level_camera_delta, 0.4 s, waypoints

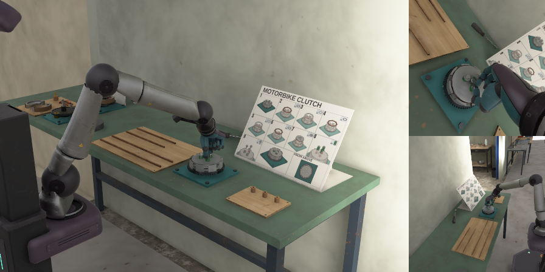R 17 723 1675, 0 100 -1, 34 1 94, 0, tips 17 35 106, 19 55 108, 7 45 64, -10 41 57, -21 41 52. Base. Camera 787, 0 36 93, 100 0 0

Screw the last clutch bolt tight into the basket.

R497504497501588500501t502509496i501492496m500500500r500500500l500500500 B500500500
